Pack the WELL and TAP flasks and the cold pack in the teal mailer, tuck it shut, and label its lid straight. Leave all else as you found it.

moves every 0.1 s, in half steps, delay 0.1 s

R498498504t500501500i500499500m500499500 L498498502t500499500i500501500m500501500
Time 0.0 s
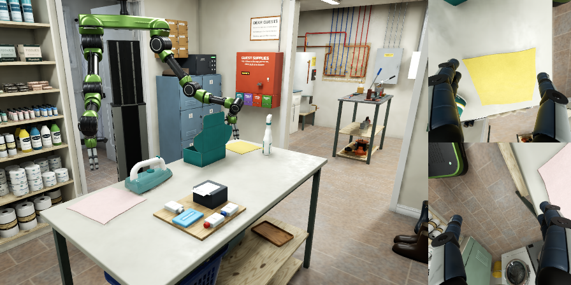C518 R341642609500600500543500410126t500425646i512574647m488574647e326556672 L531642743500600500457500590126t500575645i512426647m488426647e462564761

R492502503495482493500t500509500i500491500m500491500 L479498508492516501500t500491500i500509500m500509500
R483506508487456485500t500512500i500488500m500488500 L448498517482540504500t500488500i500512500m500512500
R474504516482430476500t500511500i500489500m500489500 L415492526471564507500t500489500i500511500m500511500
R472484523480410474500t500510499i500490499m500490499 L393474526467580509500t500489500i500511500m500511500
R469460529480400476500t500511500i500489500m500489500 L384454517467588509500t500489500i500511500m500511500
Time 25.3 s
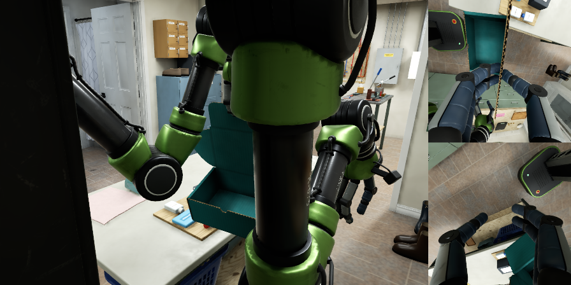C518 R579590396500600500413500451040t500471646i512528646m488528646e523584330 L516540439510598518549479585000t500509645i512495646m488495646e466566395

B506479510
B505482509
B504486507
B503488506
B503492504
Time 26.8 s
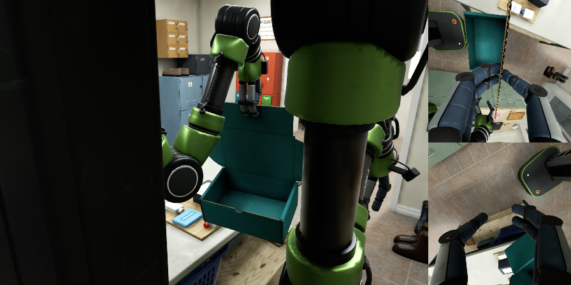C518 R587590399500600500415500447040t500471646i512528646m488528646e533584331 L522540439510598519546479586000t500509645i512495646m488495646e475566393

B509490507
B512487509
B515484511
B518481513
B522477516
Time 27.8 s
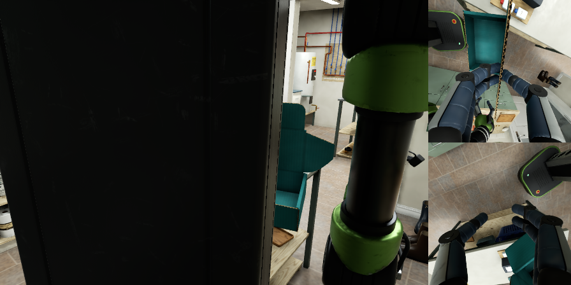C518 R605590421500600500421500439040t500471646i512528646m488528646e560584350 L536540455508598519537479591000t500509645i512495646m488495646e495566405

B538462528
B540460529
B542457531
B545455532
Li500518489m500517491 B547453534
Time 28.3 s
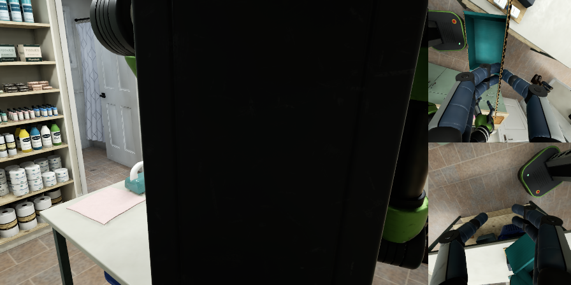C518 R621590446500600500428500431040t500471646i512528646m488528646e584584371 L549540472506598520527479594000t500509645i512495646m488495646e513566419

B548452535
B550450537
B551449538
B553447539
B554446539
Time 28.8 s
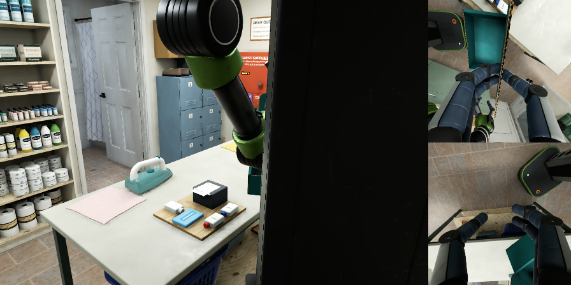C518 R637590478500600500437500422040t500471646i512528646m488528646e610584400 L562540495503598521515479597000t500509645i512495646m488495646e534566439

B555445540
B556444541
B556444541
B557443541
B557443541
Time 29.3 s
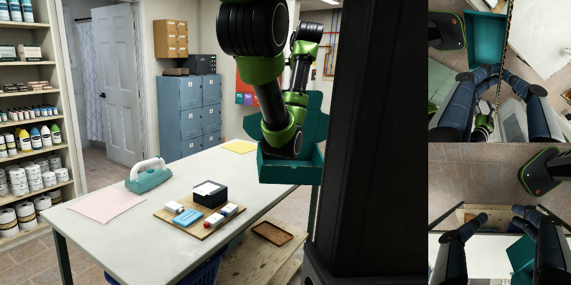C518 R650590517500600500449500414040t500471646i512528646m488528646e635584436 L574540524500598521501479598000t500509645i512495646m488495646e554566463

B558443542
B557444542
B557444542
B556444541
B556444540
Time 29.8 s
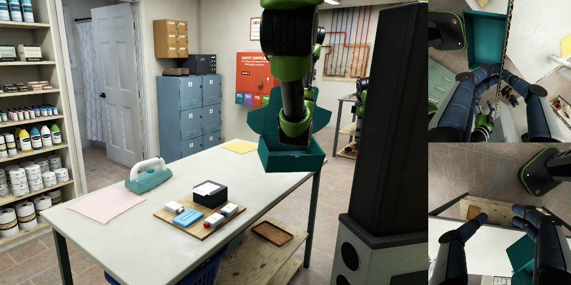C518 R657590559500600500462500407040t500471646i512528646m488528646e654584476 L581540554497598521486479597000t500509645i512495646m488495646e570566491

B555445540
B554446539
B553448538
B551449537
B550450537
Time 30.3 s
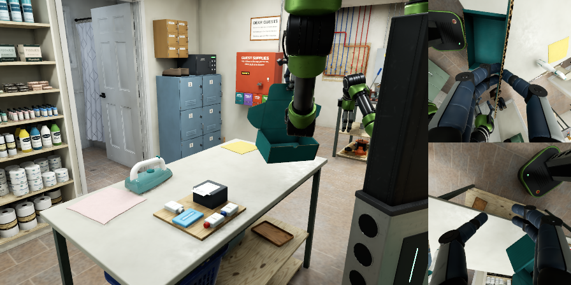C518 R658590599500600500475500403040t500471646i512528646m488528646e667584516 L583540583494598520473479594000t500509645i512495646m488495646e581566519

B548451536
B546454534
B544456532
Lt500485493i500517490 B542457531
B540459529
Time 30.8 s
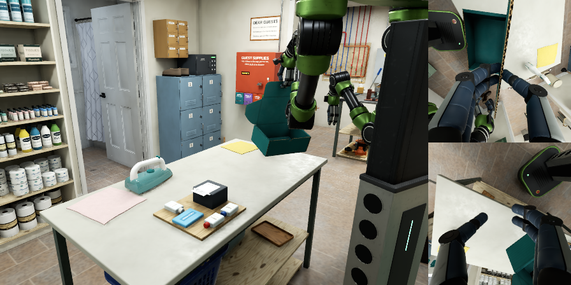C518 R654590633500600500488500401040t500471646i512528646m488528646e673584552 L582540609492598519462479590000t500509645i512495646m488495646e588566544

B537462528
B535465526
B532467524
B529470521
B527472520
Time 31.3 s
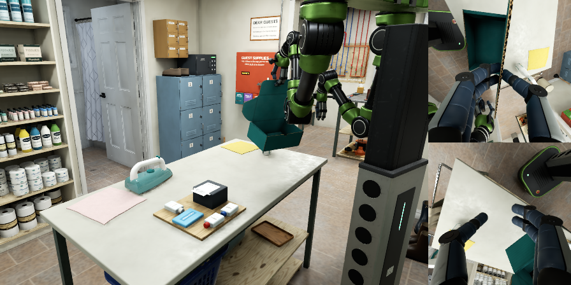C518 R648590659500600500497500400040t500471646i512528646m488528646e675584578 L579540628490598518453479586000t500509645i512495646m488495646e591566564

B524475518
B521478516
B518482513
B515485511
B511488509
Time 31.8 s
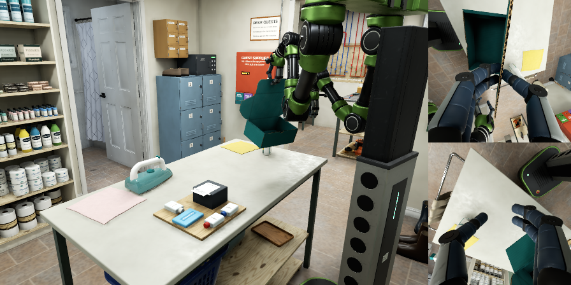C518 R644590675500600500503500400040t500471646i512528646m488528646e675584595 L576540640489598518448479583000t500509645i512495646m488495646e591566575

B508491506
B506494504
hold
hold
hold
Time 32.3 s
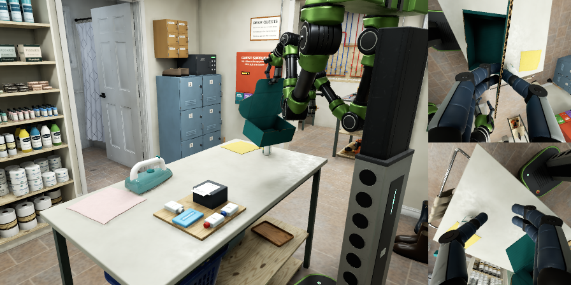C518 R642590679500600500504500400040t500471646i512528646m488528646e675584599 L575540643488598517447479582000t500509645i512495646m488495646e591566578

hold
hold
hold
L500532498
L500566496
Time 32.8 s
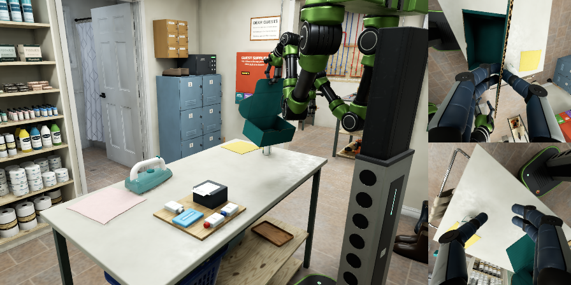C518 R642590679500600500504500400040t500471646i512528646m488528646e675584599 L575540643488598518447479582000t500509645i512495646m488495646e591566578

L501594492
L501602492
L501602492
L501604494
L503602494
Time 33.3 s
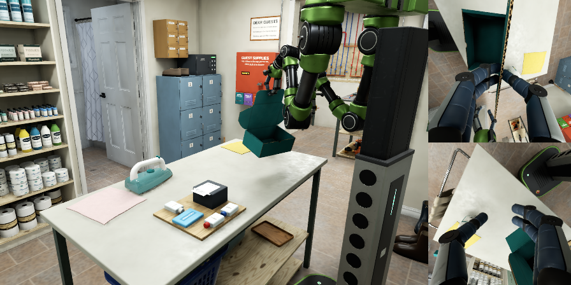C518 R642590679500600500504500400040t500471646i512528646m488528646e675584599 L575559642488598517447479582000t500509645i512495646m488495646e592576562

L503600494
L502592496
L500582496
L500566496
L498554498
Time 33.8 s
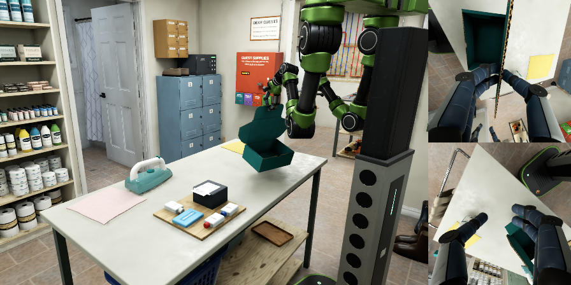C518 R642590679500600500504500400040t500471646i512528646m488528646e675584599 L575579642488598517447479582000t500509645i512495646m488495646e592581548

L493542505
L491534511
L486526521
L481522526
L477518530
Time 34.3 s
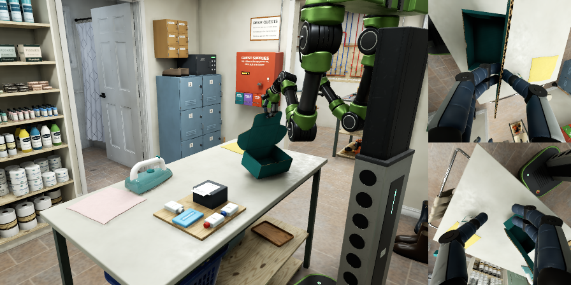C518 R642590679500600500504500400040t500471646i512528646m488528646e675584599 L574587645489598517447479582000t500509645i512495646m488495646e591581547

L477516532
L477514534
L477514534
L477514534
L477514534
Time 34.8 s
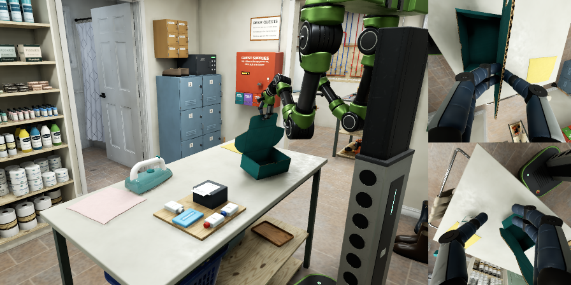C518 R642590679500600500504500400040t500471646i512528646m488528646e675584599 L569591652489598517447479582000t500509645i512495646m488495646e590580552

L477516532
L477514532
L477514532
L477514532
L484510523
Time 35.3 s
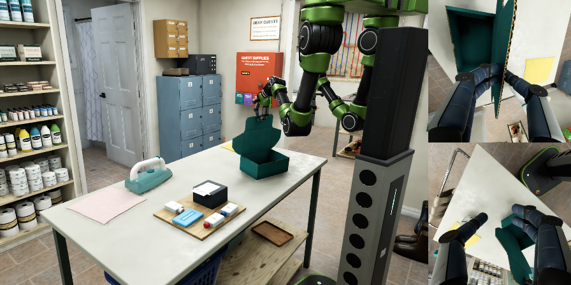C518 R642590679500600500504500400040t500471646i512528646m488528646e675584599 L564595659489598517447480582000t500510645i512496645m488495646e588578557

Li500516491m500516491
hold
hold
hold
hold
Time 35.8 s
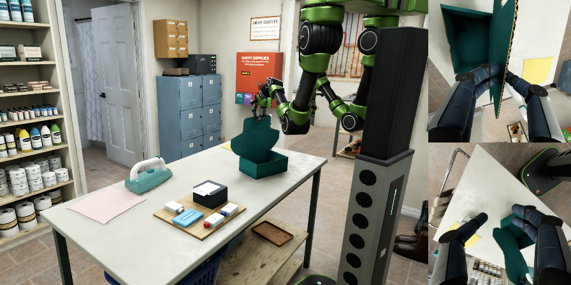C518 R642590679500600500504500400040t500471646i512528646m488528646e675584599 L563596662489598517447479582000t500510645i512496645m488495645e588577558

Lt500487494i500512494m500512494
Lt500496498i500504498m500504498
Lt500501500i500499500m500499500
Lt500502500i500498500m500498500
Lt500503500i500497500m500497500
Lt500504500i500496500m500496500
Lt500512500i500486501m500486501
Lt500519500i500479501m500479501
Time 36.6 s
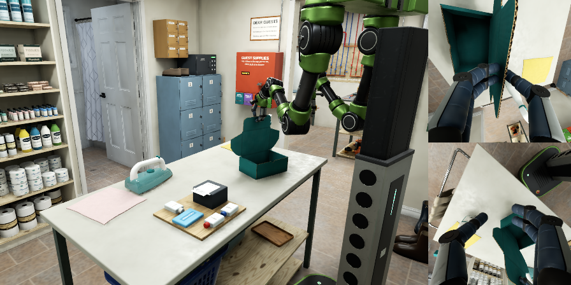C518 R642590679500600500504500400040t500471646i512528646m488528646e675584599 L563596662489598517447479582007t500515645i512491646m488491646e588577558

Lt500524500i500477501m500474501
Lt500518500i500477500m500478500
Lt500511500
hold
Lm500497500
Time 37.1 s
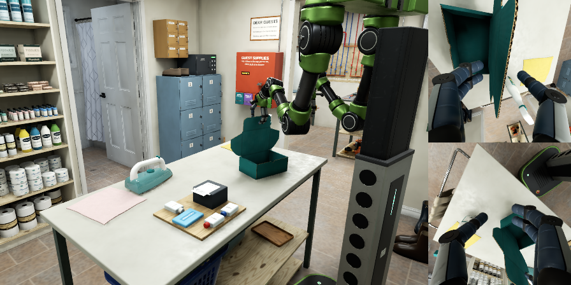C518 R642590679500600500504500400040t500471646i512528646m488528646e675584599 L563596662488598517447479582063t500541646i512461647m488461647e588577558

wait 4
L500496498
L500494498
L500478498
L498458496
L499432494500498498500
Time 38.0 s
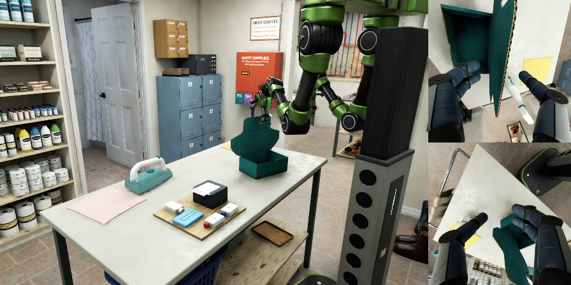C518 R642590679500600500504500400040t500471646i512528646m488528646e675584599 L563594662488598517447479582065t500542646i512459647m488460647e588577559

L491420489502496496500
L469432467507482489500
L443454442512468479500
L420480414517452469500
L409496397519442466500
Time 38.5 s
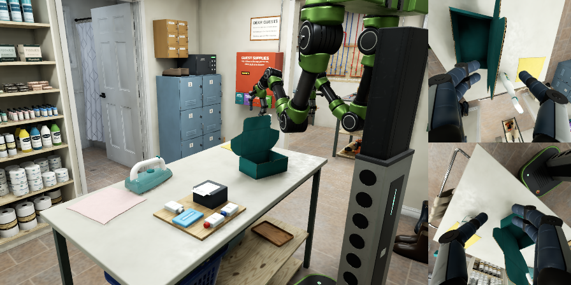C518 R642590679500600500504500400040t500471646i512528646m488528646e675584599 L557582657494598521437480575066t500542646i512459647m488460647e584577558

L410510387520434462500
L415518381520430462500
L423528380518426460500
L431538379514422459500
L439550382510418461500
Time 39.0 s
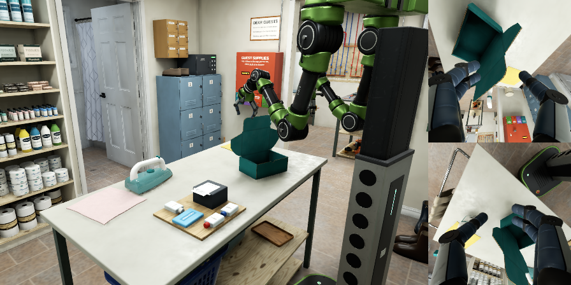C518 R642590679500600500504500400040t500471646i512528646m488528646e675584599 L540584634507593535406494534066t500542646i512459647m488460647e582582541

L445560384506414462500
L451572387503412464500
L456580391499412466500
L460586394497414468500
L464590396495414471500
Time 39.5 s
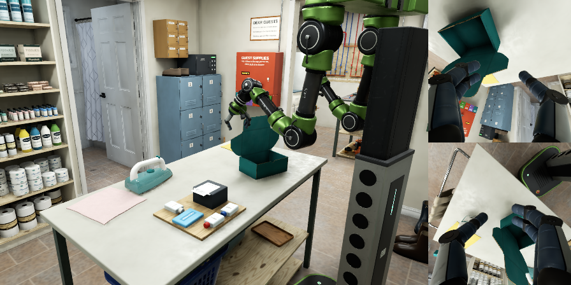C518 R642590679500600500504500400040t500471646i512528646m488528646e675584599 L529598611507589544406521474066t500542646i512459647m488460647e587584528

L468592396492416475500
L470590395490416479500
L472588395490416481500
L472584391489416485500
L477582387491416487500
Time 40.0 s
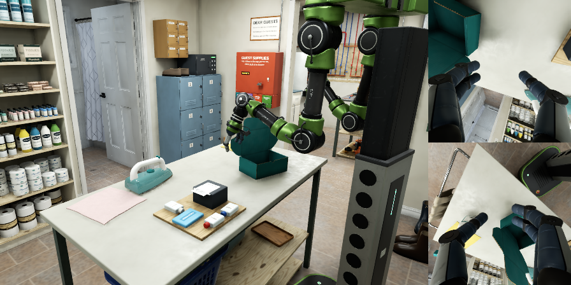C518 R642590679500600500504500400040t500471646i512528646m488528646e675584599 L522617590497591541442532425066t500542646i512459647m488460647e593585521

L477576383491414491500
L481570380491414493500
L484562376492412497500
L488554372492412499500
L490546370494410501500
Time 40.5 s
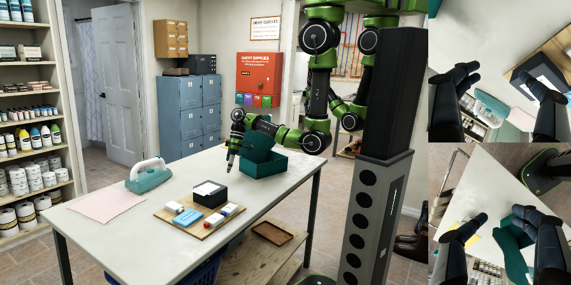C518 R642590679500600500504500400040t500471646i512528646m488528646e675584599 L516632565480594529498530404066t500542646i512459647m488460647e599584517

L497538367496408504500
L501532365497406506500
L507524362497404510500
L511516368499408510500
L511510405499434508500
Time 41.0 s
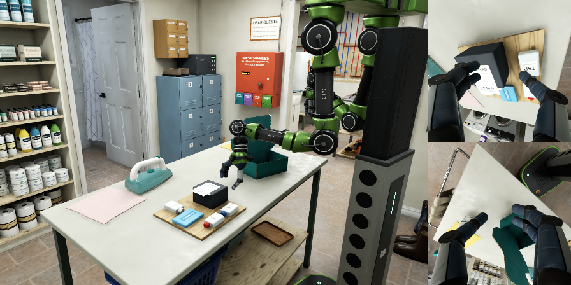C518 R642590679500600500504500400040t500471646i512528646m488528646e675584599 L515640537464593508557529423066t500542646i512459647m488460647e607583516

hold
L504500482498488502500
hold
hold
hold
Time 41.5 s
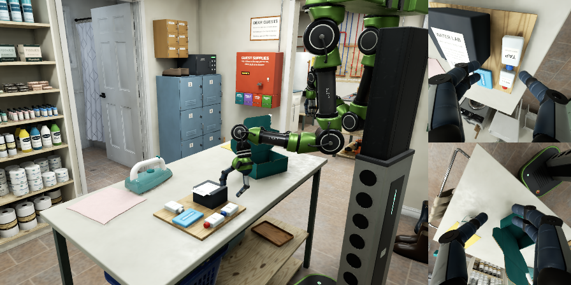C518 R642590679500600500504500400040t500471646i512528646m488528646e675584599 L516640528461592499572531437066t500542646i512459647m488460647e609583517

L502524498501498494500
L502548498501496490500
L502566498500494484500
L502570498500492484500
L500566498500494482500
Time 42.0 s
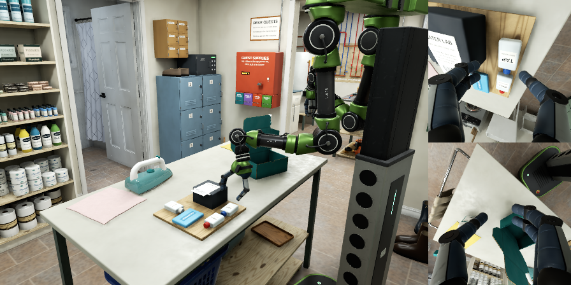C518 R642590679500600500504500400040t500471646i512528646m488528646e675584599 L517648528466594498575526439066t500542646i512459647m488460647e605584518

L500562496500496480500
L500552498500498480500
L500546498500498482500
L502536498
L500526498499500494500
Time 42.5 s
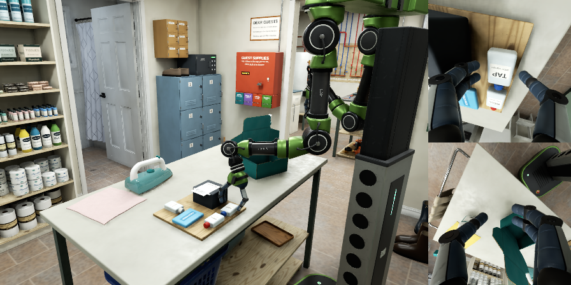C518 R642590679500600500504500400040t500471646i512528646m488528646e675584599 L517660528479598497579516441066t500542646i512459647m488460647e596585521

L502516498
hold
hold
hold
Lt500496500i500504500m500504500
Lt500495500i500505500m500505500
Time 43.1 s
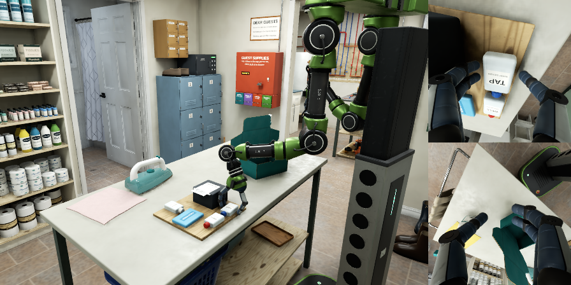C518 R642590679500600500504500400040t500471646i512528646m488528646e675584599 L517663528481598497579514441064t500541646i512460647m488460647e595585521

Lt500495500i500505500m500505500
Lt500495500i500505500m500505500
Lt500495500i500505500m500505500
Lt500495500i500505500m500505500
Lt500495500i500505500m500500499
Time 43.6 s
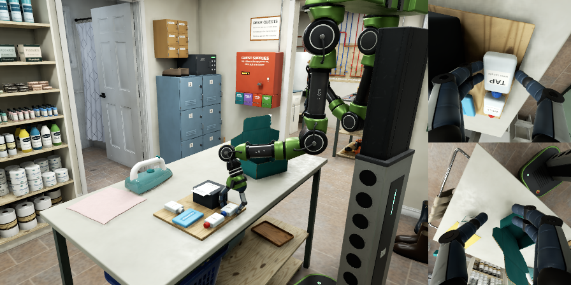C518 R642590679500600500504500400040t500471646i512528646m488528646e675584599 L517663528481598497579514441050t500534646i512467647m488467647e595585521

Lt500495500i500505500m500499500
Lt500497499i500502499m500503499
Lt500492498i500506499m500508499
Lt500488497i500510498m500512498
Lt500487497i500511498
L502496500t500487497i500511498m500511498
L502480500502500504500
L502460500501500508500
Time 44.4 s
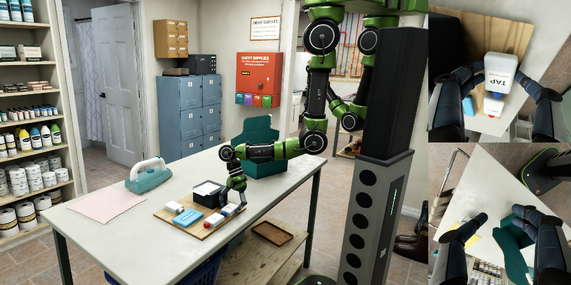C518 R642590679500600500504500400040t500471646i512528646m488528646e675584599 L517662528480598497579514441046t500531645i512469647m488468646e595585521

L500438504502502520500
L495422510503504530500
L483410531505512537500
L469404549505520537500
L459402568503526532500
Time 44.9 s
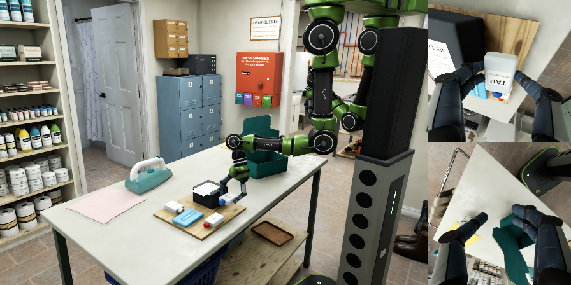C518 R642590679500600500504500400040t500471646i512528646m488528646e675584599 L514647532462592501572530437045t500531645i512469647m488468646e605584518

L456402578503530530500
L462402587503532528500
L469402591503534528500
L483404597504534526500
L494408600504536524500
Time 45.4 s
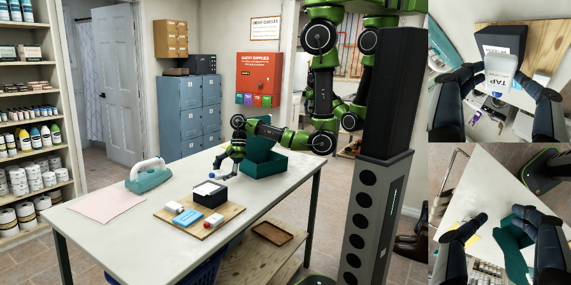C518 R642590679500600500504500400040t500471646i512528646m488528646e675584599 L506627550445583513549544424045t500531645i512469647m488468646e603584515

L506414605504538522500
L516422610504540520500
L527432613502542518500
L539440614502544516500
L551452615501546514500
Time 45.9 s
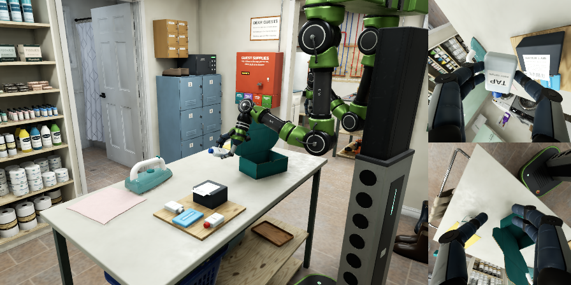C518 R642590679500600500504500400040t500471646i512528646m488528646e675584599 L509611574440574530519550415045t500531645i512469647m488468646e599584515

L561464614499546510500
L570478613495546508500
L578490612493546505500
L584504606490548503500
L589516603488548501500
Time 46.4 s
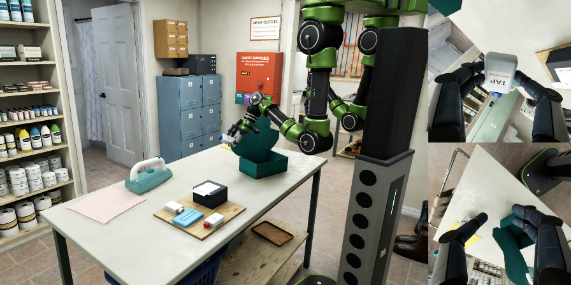C518 R642590679500600500504500400040t500471646i512528646m488528646e675584599 L523606598448572546488547412045t500531645i512469647m488468646e595584516

L591528597486548501500
L594538591484546498500
L596546586482546498500
L597552580478546496500
L599558576476546496500
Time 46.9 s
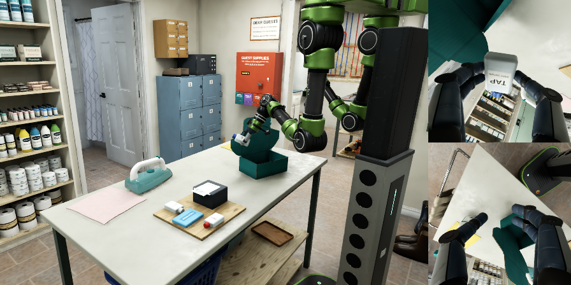C518 R642590679500600500504500400040t500471646i512528646m488528646e675584599 L543614617465578551459536416045t500531645i512469647m488468646e592585523

L600564572474546496500
L600566570473544493500
L598568568471544493500
L598568568469546491500
L596568571467548491500
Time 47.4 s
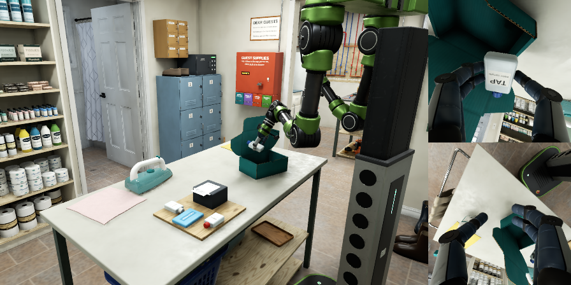C518 R642590679500600500504500400040t500471646i512528646m488528646e675584599 L564629632483589542435522427045t500531645i512469647m488468646e591584536

L593562579463550486500
L586556585461548484500
L567554573467540485500
L545560555477530488500
L521572528489516491500
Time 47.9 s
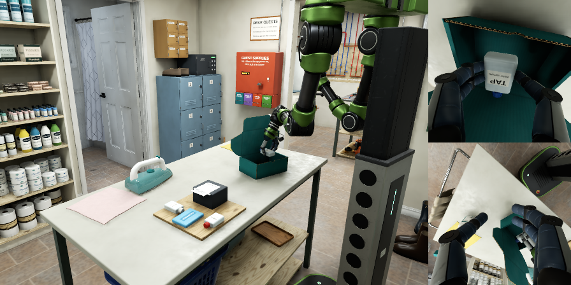C518 R642590679500600500504500400040t500471646i512528646m488528646e675584599 L580642648502598521417513446045t500531645i512469647m488468646e593577559

L509580511
L500582500500502498500
L498576496
L498564496
L500552498
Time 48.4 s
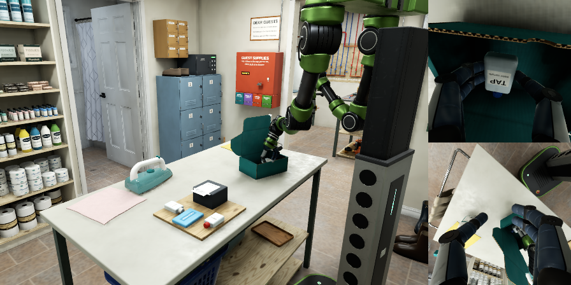C518 R642590679500600500504500400040t500471646i512528646m488528646e675584599 L581658649504598519415514449045t500531645i512469647m488468646e593574566

L500542498
L500532498
hold
L500508496
hold
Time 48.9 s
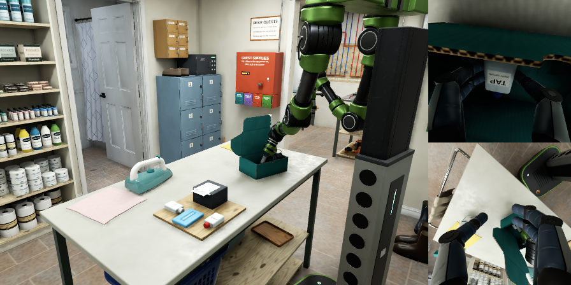C518 R642590679500600500504500400040t500471646i512528646m488528646e675584599 L581665649504598519415514449045t500531645i512469647m488468646e593572569

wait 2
Lt500493499i500506499m500505499
Lt500500499i500501500m500501500
Lt500502500i500498500m500498500
Lt500502500i500497500m500497500
Lt500503500i500496500m500496500
Lt500508500i500492500m500492500
Lt500508500
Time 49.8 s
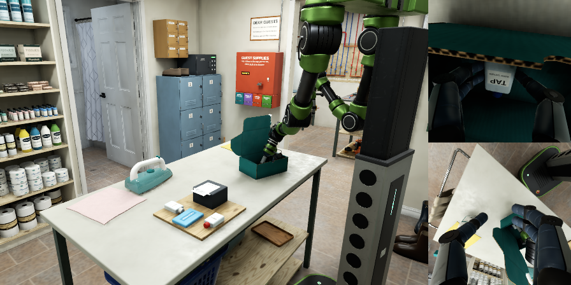C518 R642590679500600500504500400040t500471646i512528646m488528646e675584599 L581665649504598519415514449055t500536645i512464647m488464647e593572569

hold
Lm500498500
hold
Lt500502500
hold
L498488496
L498470496t500501501
L500448498
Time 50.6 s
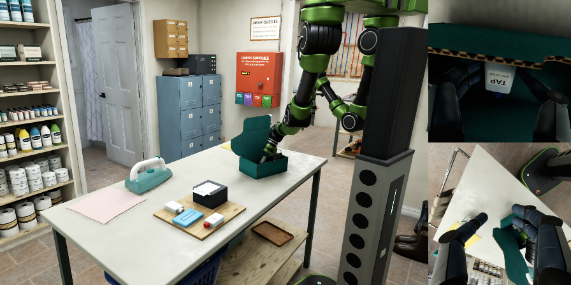C518 R642590679500600500504500400040t500471646i512528646m488528646e675584599 L581664649504598519415514449066t500543645i512459647m488459647e593572568

L500430498t500499500
L498416496
L495404493502496498500
L478404480506486497500
L451412461517470494500
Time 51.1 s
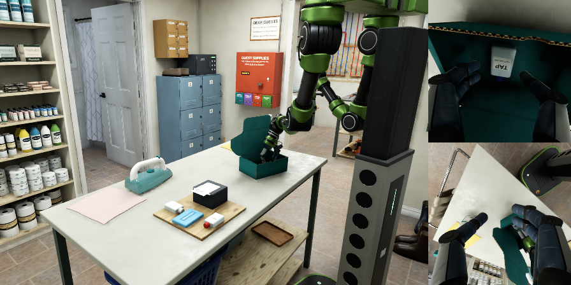C518 R642590679500600500504500400040t500471646i512528646m488528646e675584599 L581649649504598520416514448066t500542645i512459647m488459647e592576561

L427428439525456492500
L411442419529446493500
L404452409529444495500
L405458403526446496500
L407464399524448498500
